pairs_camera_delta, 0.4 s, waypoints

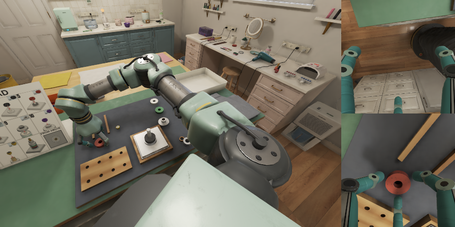R -328 126 599, 0 71 71, 82 -41 41, 60, tips 0 -38 147, 33 19 147, -33 19 147. L -490 304 107, 0 70 71, 63 -55 55, 142, tips 0 82 147, 71 -41 147, -71 -41 147. Base. Head -51 45. Camera 553, 0 -71 -71

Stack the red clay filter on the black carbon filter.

R: position x=+0 y=+3 z=+2 rotation rx=+0.0 ry=+0.0 rz=+0.0 grip=-1 thumb thumb_x=+0 thumb_y=+0 thumb_z=+0 index index_x=+0 index_y=+0 index_z=+0 middle middle_x=+0 middle_y=+0 middle_z=+0 | L: position x=+0 y=+0 z=+0 rotation rx=+0.0 ry=-0.1 rz=+0.1 | base forward=+0 left=-1 turn_left=+0.0
